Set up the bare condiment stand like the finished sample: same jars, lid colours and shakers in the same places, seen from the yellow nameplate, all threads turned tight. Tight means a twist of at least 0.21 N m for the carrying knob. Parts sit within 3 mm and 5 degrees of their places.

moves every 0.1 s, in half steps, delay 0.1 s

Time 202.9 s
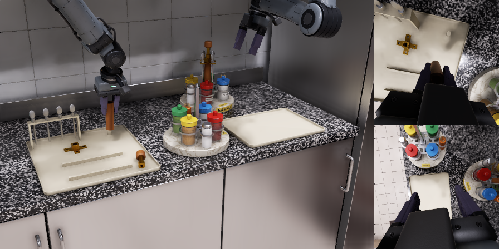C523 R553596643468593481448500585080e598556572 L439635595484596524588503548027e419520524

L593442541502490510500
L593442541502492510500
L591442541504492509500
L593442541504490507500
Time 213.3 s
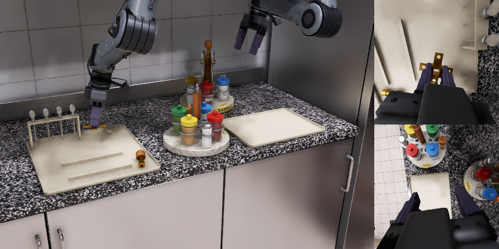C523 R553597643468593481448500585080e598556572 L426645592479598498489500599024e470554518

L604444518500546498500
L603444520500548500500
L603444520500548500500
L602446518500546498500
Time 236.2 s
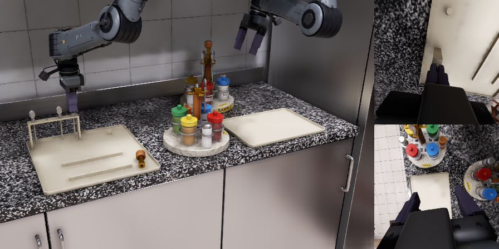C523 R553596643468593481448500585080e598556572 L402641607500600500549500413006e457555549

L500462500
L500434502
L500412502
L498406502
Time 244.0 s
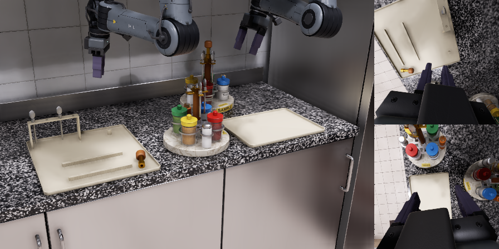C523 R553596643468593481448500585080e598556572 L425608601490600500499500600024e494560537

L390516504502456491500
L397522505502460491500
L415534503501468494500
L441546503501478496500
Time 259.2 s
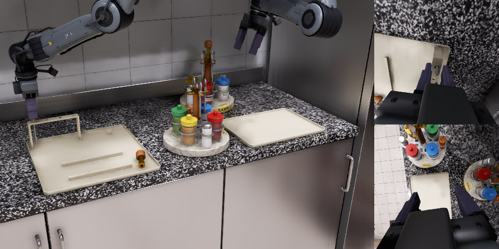C523 R553596643468593481448500585080e598556572 L372641592500600500456500590024e450550563

L502500500500500500476
hold
L500500500
hold
hold
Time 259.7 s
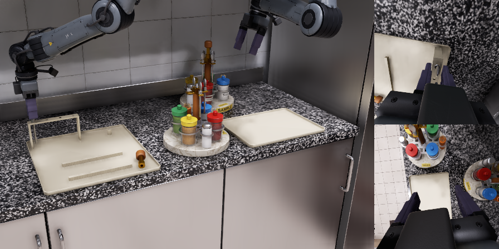C523 R553596643468593481448500585080e598556572 L372641592500600500456500590024e450550563

hold
hold
hold
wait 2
L500482500
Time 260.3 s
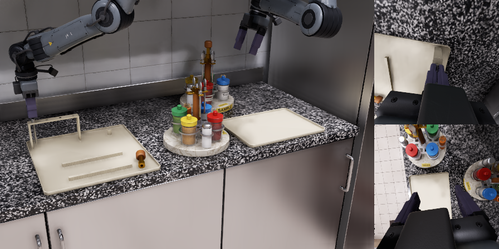C523 R553596643468593481448500585080e598556572 L372641592500600500456500590005e450550563

L500460500
L500432500
L500408500
L504392499
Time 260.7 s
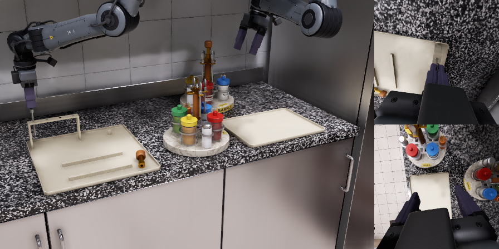C523 R553596643468593481448500585080e598556572 L372629592500600500456500590005e454553561

L515392503500504500500
L550418505499518504500
L588450507497532507500
L613474509497540507500
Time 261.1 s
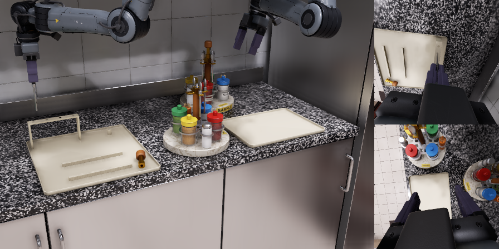C523 R553596644468593481448500585080e598556572 L379609593497600500465499594005e462556557

L615482511498542509500e599520457
L615486511498544509500
L617488511498544509500
L618488512498542509500
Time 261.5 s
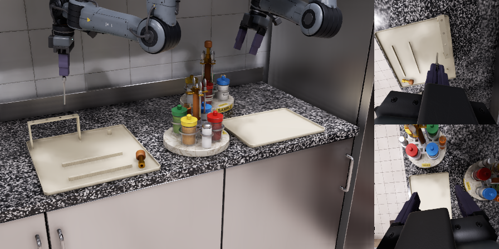C523 R553596643468593481448500585080e598556572 L405604595489599500497499600005e483561547

L617486511499542506500
L617486511498544502500
L618488512498542502500
L620488512498542500500
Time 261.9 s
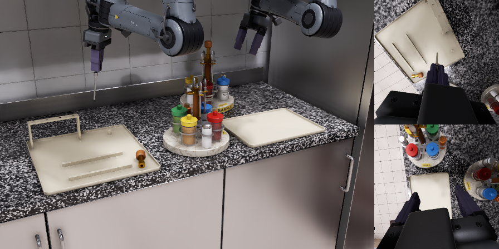C523 R553596644468593481448500585080e598556572 L431601597485599503529501596005e498559531

L620486512495544497500
L620486514495544495500
L622488512497544495500
L621488510496542493500
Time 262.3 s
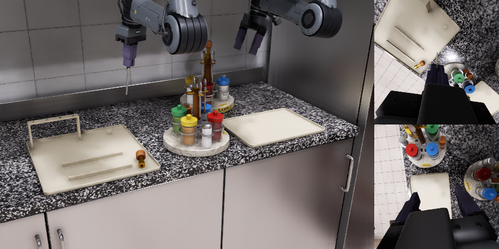C523 R553596644468593481448500585080e598556572 L457598600487599505558504581005e501554517

L623488509494542491500e508494490
L623488509492542490500e511498502
L621488510493542489500e510502508
L611488510494540491500e509504512
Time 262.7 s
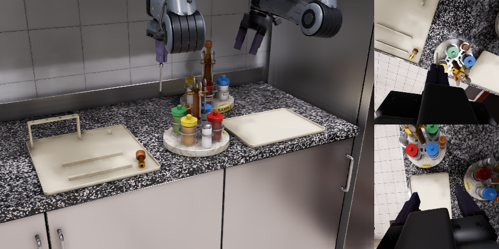C523 R553596643468593481448500585080e598555572 L484594601495600503581503559005e500553513

L600490508494536493500e512506518
L571500507497524495500e509504514
L540510503497514497500e504502507
L516510500e500500502
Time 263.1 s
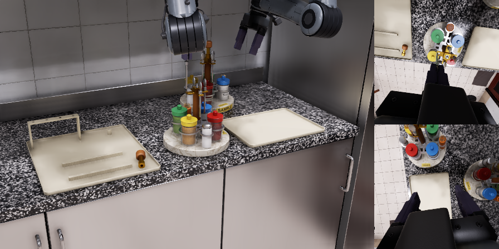C523 R553596643468593481448500585080e598556572 L502593603499600500592501539005e501554515

L506504501500502498500
hold
hold
hold
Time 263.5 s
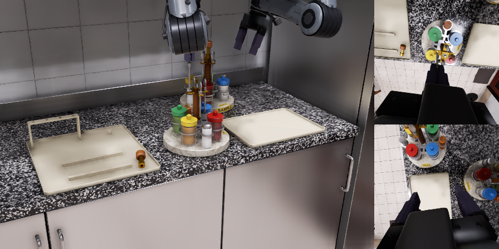C523 R553596643468593481448500585080e598555572 L504594603500600500593500537005e502554516

L500504500500500502500
L500508500
L500510500
L500510500
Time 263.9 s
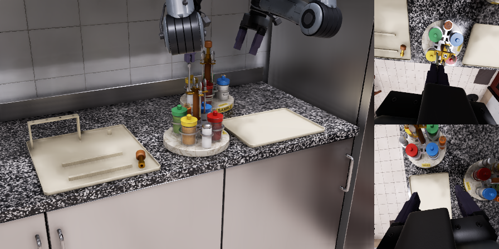C523 R553596643468593481448500585080e598555572 L504595603499600500593501537005e500554516

L500510500
L500508500
hold
hold
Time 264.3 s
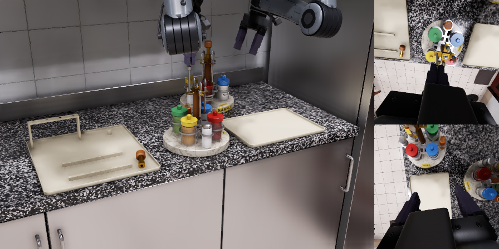C523 R553596643468593481448500585080e598555572 L504597603499600500593501537005e499554516

L498502500
L500518500
L500536500
L500548500
L500556500
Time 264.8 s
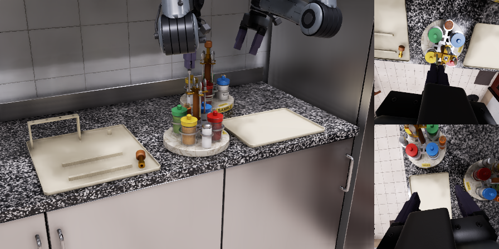C523 R553596643468593481448500585080e598555572 L504601603499600500593501537005e496554515

L500558500
L500554500
L500538500500498500500
L498522500
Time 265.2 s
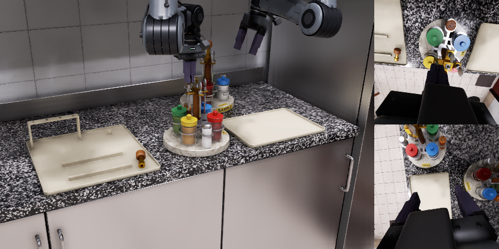C523 R553596643468593481448500585080e598555572 L504614603499600500593501537005e487555517

L500510500500500500500
hold
L500502500
hold
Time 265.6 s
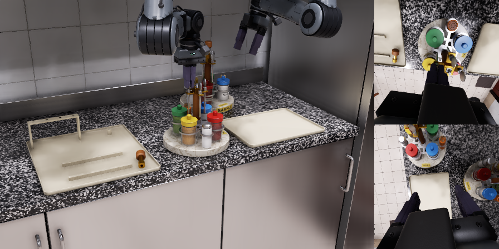C523 R553596643468593481448500585080e598555572 L503617603499600500593501538005e484555517

hold
L500502500500500500510
hold
hold
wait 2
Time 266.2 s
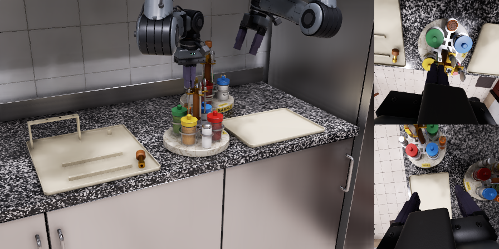C523 R553596643468593481448500585080e598555572 L504617603499600500593501538008e484555517

hold
L500496500
L500482500
L498464500
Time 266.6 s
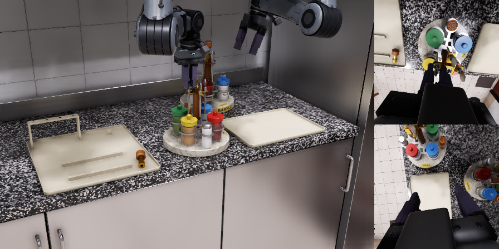C523 R553596643468593481448500585080e598555572 L503616603499600500593501538015e484555517

L498440498
L492428494498502498500
L470470474489504496500
L446524453480508494500
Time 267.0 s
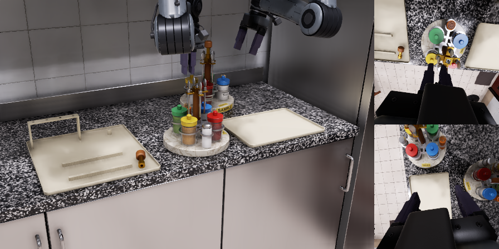C523 R553596643468593481448500585080e598555572 L502604602500600499593501537015e495554515

L436558443478510493500
L439572446478508493531
L441578448478508495500
L440578450480508494500
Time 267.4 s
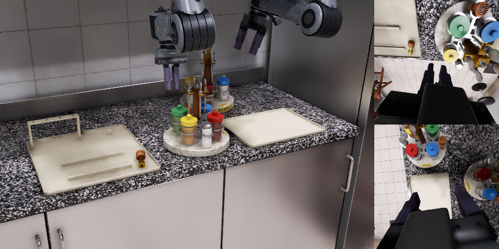C523 R553596643468593481448500585080e598555572 L488617590505598481595501531015e506552514

L437578449480508494500
L440578450478510495500
L439576448478510495500
L440574450481508496500
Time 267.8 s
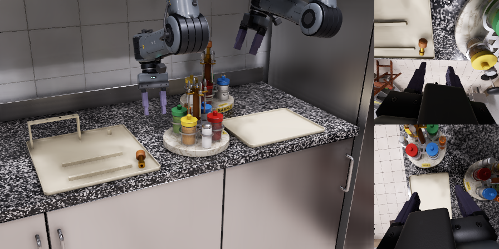C523 R553596643468593481448500585080e598555572 L475635578508593465597500524046e502555519

L450570458483506496500
L462562468487506497500
L478550482494504499500
L490536492
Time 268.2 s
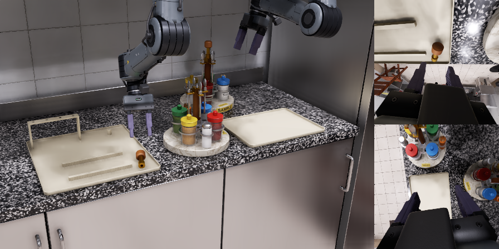C523 R553596644468593481448500585080e598555572 L465650569509588454598500519046e490558524

L498518498500500500500
hold
hold
hold
L504516501500502500500
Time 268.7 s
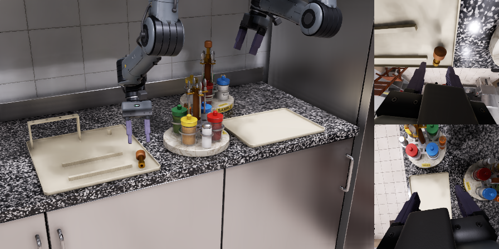C523 R553596643468593481448500585080e598555572 L464654569509588453598500519046e487558525

L506534499498504500500
L504546499498504500500
L502548500
L500542500
